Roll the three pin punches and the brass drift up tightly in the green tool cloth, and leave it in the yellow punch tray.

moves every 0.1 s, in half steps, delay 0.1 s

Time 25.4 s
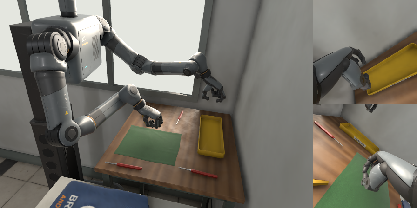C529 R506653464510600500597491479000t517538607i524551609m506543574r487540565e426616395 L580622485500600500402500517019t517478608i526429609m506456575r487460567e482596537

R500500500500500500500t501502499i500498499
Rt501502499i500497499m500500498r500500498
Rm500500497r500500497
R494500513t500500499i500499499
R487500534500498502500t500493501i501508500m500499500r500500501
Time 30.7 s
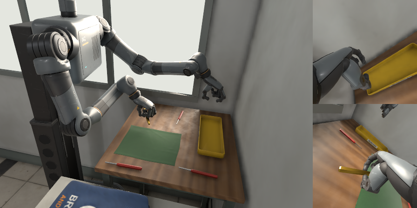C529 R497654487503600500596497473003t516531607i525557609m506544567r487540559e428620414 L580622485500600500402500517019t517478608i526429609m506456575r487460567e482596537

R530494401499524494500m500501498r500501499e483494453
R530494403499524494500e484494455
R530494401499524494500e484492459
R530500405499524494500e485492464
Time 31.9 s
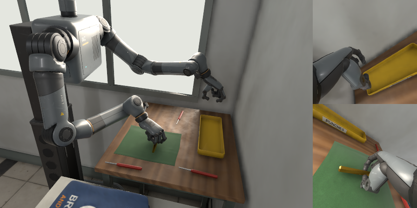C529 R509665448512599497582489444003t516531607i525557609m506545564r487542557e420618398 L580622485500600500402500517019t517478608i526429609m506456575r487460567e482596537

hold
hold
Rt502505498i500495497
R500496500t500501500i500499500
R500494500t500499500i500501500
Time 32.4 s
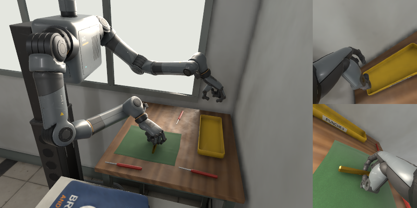C529 R509666448512599497582489444004t517531607i525557609m506545564r487542557e420618398 L580622485500600500402500517019t517478608i526429609m506456575r487460567e482596537

R500490500t500498500i500501500
R500474500t500498499i500502499
R498458498500498500500t500496500i500506500m500500502r500499502e506496489
R492454489500488502500t500492500i501511500m500499505r500499505
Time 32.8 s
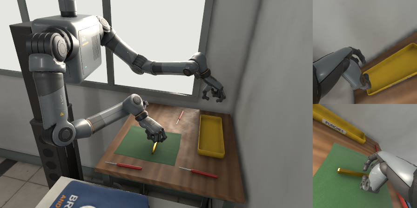C529 R509662448512599497582489444007t516529607i525559609m506545564r487542557e420618398 L580622485500600500402500517019t517478608i526429609m506456575r487460567e482596537

R485458478500476502500t501492501i501511500m500499507r500499505
R480474471498468502500t501496500m500499507r500499506
R478490469498464502500m500500506r500499505
R478498469499464504500r500500504
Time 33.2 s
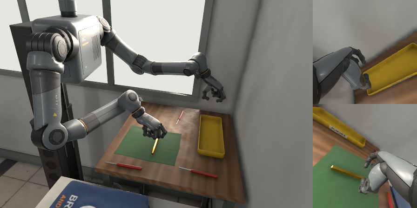C529 R506654443511599498591489461019t517521608i526570609m506543572r487540563e418614388 L580622485500600500402500517019t517478608i526429609m506456575r487460567e482596537

R480500469499466504500
R481500467498466502500e481448433
R479500467498464502500r500500501
R479500467499464504500
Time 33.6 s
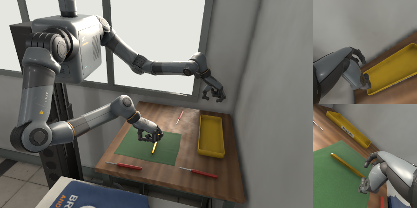C529 R501654436509600499599491487019t517522607i526571609m506544574r487540566e412605374 L580622485500600500402500517019t517478608i526429609m506456575r487460567e482596537

R478498469499464504500
R478498469498464502500
R480498469498466502500
R480498469499466504500
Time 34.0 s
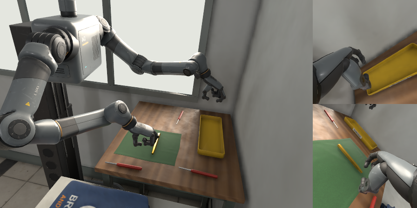C529 R496654429507600500599493514019t517522607i526571609m506544574r487540567e409591362 L580622485500600500402500517019t517478608i526429609m506456575r487460567e482596537

R480498469499464504500
R481498467500464502500
R479498467500466502500
R478498469497466504500
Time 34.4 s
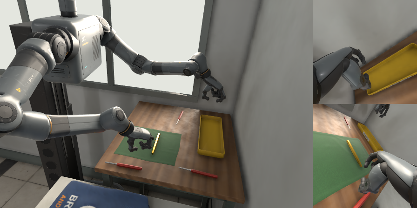C529 R491654422505600502591495540019t517522607i526571609m506544574r487540567e408575353 L580622485500600500402500517019t517478608i526429609m506456575r487460567e482596537

R478498469497464504500
R480500469497464504500
R480500469499464504500
R478498469499464504500
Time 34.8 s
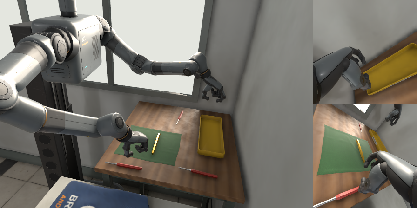C529 R487654416503600501577497563019t517522607i526571609m506544574r487540567e412559349 L580622485500600500402500517019t517478608i526429609m506456575r487460567e482596537

R478498469497466504500
R482498471498470502500
R485498476500474502500
R488500484500482502500
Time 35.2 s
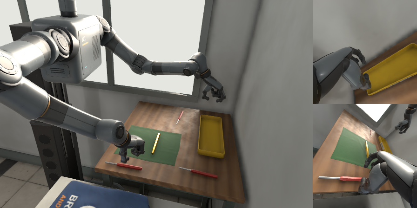C529 R482654409501600501560499580019t517522607i526571609m506544574r487540567e418545348 L580622485500600500402500517019t517478608i526429609m506456575r487460567e482596537

R491500493500488502500
R494500497
hold
hold
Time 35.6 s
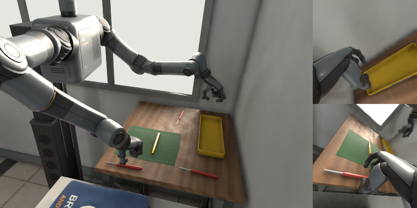C529 R481653407501600501554499584019t517522607i526571609m506544574r487540567e422539349 L580622485500600500402500517019t517478608i526429609m506456575r487460567e482596537

hold
R496520501498498500500
R489538505
R487546506500498502500
R489546505
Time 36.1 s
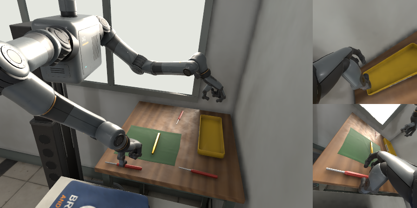C529 R480658408500600500553500585019t517522607i526571609m506544574r487540567e422543349 L580622485500600500402500517019t517478608i526429609m506456575r487460567e482596537

R496538501
R498528500
R500520500
R502512500
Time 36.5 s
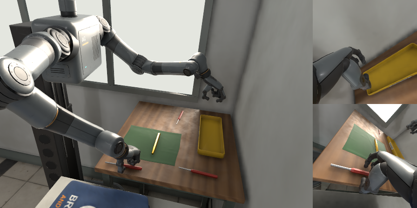C529 R478666408499600500552500585019t517522607i526571609m506544574r487540567e423551349 L580622485500600500402500517019t517478608i526429609m506456575r487460567e482596537

R500506500
R500502500
hold
hold
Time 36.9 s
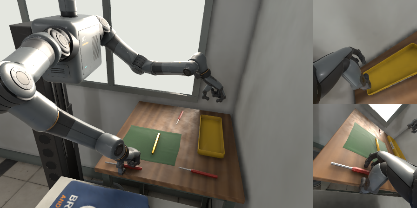C529 R479668408499600500552500585019t517522607i526571609m506544574r487540567e423553349 L580622485500600500402500517019t517478608i526429609m506456575r487460567e482596537

R500500500
R500504500
R500510500
R500512500i500501501
R498498498
R498498498t500499501i500502502
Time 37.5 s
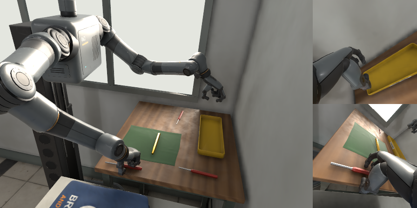C529 R479668409500600500552500585018t517522607i526570607m506544574r487540567e423553349 L580622485500600500402500517019t517478608i526429609m506456575r487460567e482596537

hold
hold
hold
hold
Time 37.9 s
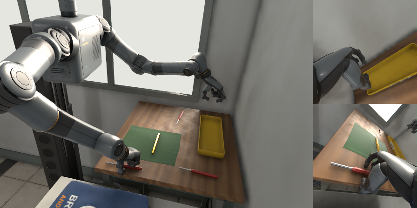C529 R478668408499600500552500585020t517521607i526571609m506544574r487540567e423553349 L580622485500600500402500517019t517478608i526429609m506456575r487460567e482596537

R500500500t500505500i499495500
R500498500498498498500
hold
R500500500500500500500t500502500i499495500
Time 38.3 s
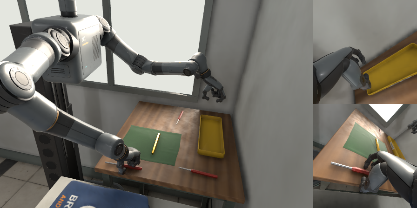C529 R479668408500600499552500586014t517525608i526567609m506544574r487540567e423553349 L580622485500600500402500517019t517478608i526429609m506456575r487460567e482596537

Rt500502500i500495500
Rt500502500i500495500
Rt500503500i500495500
Rt500503500i500495500
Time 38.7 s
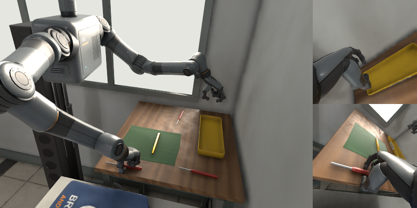C529 R479668408500600499552500586008t517528608i525561609m506544574r487540567e423553349 L580622485500600500402500517019t517478608i526429609m506456575r487460567e482596537

Rt500503500i500495500
Rt500504500i500495500
Rt500499500i500499500
Rt501503498i500497498m500500499r500500499
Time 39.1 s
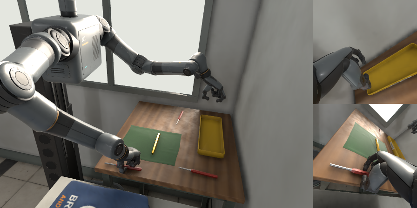C529 R479668408500600500552500586003t517530608i525556609m506544574r487540567e423553349 L580622485500600500402500517019t517478608i526429609m506456575r487460567e482596537

Rt501507496i499493495m500500497r500500497
R500496500t501511495i499491494
R500474502t501509496m500500497r500500497
R499452504500504500500t502510497i499490495m500500497r500500497
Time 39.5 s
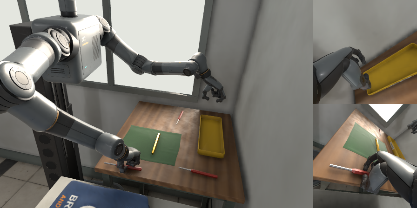C529 R479667408500600500552500586001t517532606i525555608m506544572r487540564e423553349 L580622485500600500402500517019t517478608i526429609m506456575r487460567e482596537

R504444513500514498500m500500497r500500497
R509448522502524498500m500500497r500500497
R512466528502532498500m500500497r500500497
R514486530503536496500
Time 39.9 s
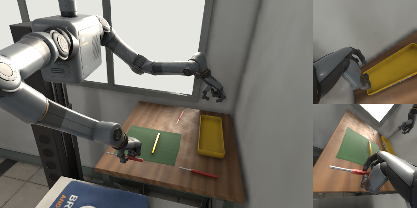C529 R480656412501600500562499578001t516532607i525555609m506544568r487540560e416548348 L580622485500600500402500517019t517478608i526429609m506456575r487460567e482596537

R516498529503538496500t503510496i499490494m500500497r500501497
R518498529503538496500
R518498531503538496500
R516498531501538496500m500501498r500501499
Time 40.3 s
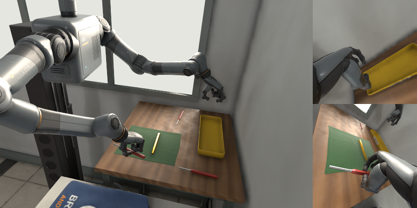C529 R484655418503600501582497557001t516532607i525555609m506544565r487541557e407561350 L580622485500600500402500517019t517478608i526429609m506456575r487460567e482596537

R516496531501536496500
R514496530503536496500e477572531
R516498531503538496500e483574536
R516498533501536496500
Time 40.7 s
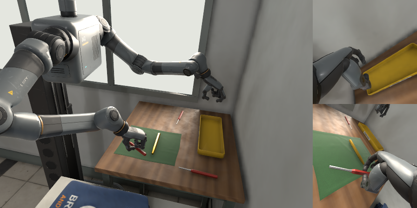C529 R487654424506600501595494532001t516532607i525555609m506545563r487542557e401578355 L580622485500600500402500517019t517478608i526429609m506456575r487460567e482596537

R516498533501536496500
R516498531503536496500
R514498532503536496500
R514498532501536496500
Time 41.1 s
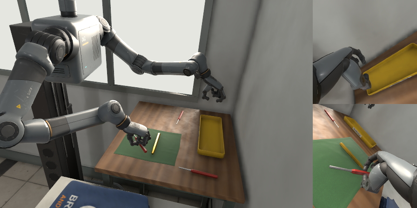C529 R491654431508600501600492504001t516532607i525555609m506545563r487542557e399594366 L580622485500600500402500517019t517478608i526429609m506456575r487460567e482596537

R516498531500536498500
R516498531502538498500
R516498533503538496500
R516496531501536496500e521542566
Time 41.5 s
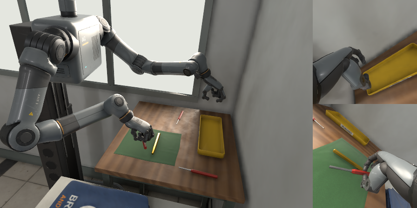C529 R495654438510599500596490475001t516532607i525555609m506545563r487542557e400608380 L580622485500600500402500517019t517478608i526429609m506456575r487460567e482596537

R516496531501536496500e527538565
R516500531501534496500
R511520524502528498500
R508540515502520498500
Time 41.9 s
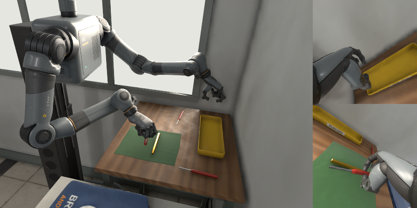C529 R498654444512599497586488451001t516532607i525555609m506545563r487542557e404616395 L580622485500600500402500517019t517478608i526429609m506456575r487460567e482596537

R505546507500510500500
R502542502
R498534498500500500500
R498526498
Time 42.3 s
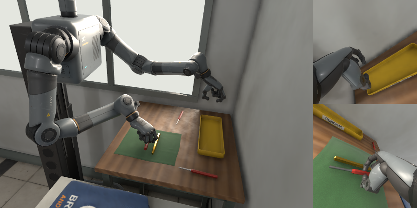C529 R499663445512599497583488445001t516532607i525555609m506545563r487542557e406619400 L580622485500600500402500517019t517478608i526429609m506456575r487460567e482596537

R500514500
hold
hold
hold
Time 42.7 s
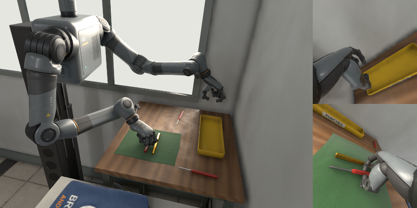C529 R499666445512599497583488445001t516532607i525555609m506545563r487542557e405619400 L580622485500600500402500517019t517478608i526429609m506456575r487460567e482596537

hold
hold
hold
R498498500t503509497i499491495r500501500
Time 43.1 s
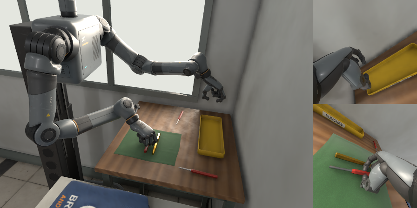C529 R499666445512599497583488445001t516532607i525555609m506545563r487542557e405619400 L580622485500600500402500517019t517478608i526429609m506456575r487460567e482596537

R500496500t501504499i500496498
R500496500t500499500i500501500r500499500
R500492500r500499500
R500474500t500498499i500502499e503498494
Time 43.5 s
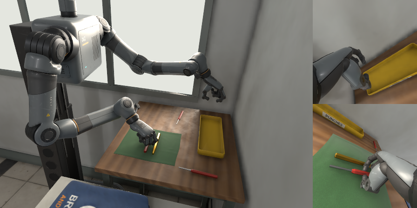C529 R499665445512599497583488445003t516531608i525556609m506545563r486542557e405618400 L580622485500600500402500517019t517478608i526429609m506456575r487460567e482596537

R502456498500498500500t500498500i500502500e505498491
R518452486500488502500t500493500i501510500m500499505r500499504e511494477
R534458473498476502500t501490501i501514500m500500506r500499505e520488460
R545474466498468502500t501492501m500501507r500500507
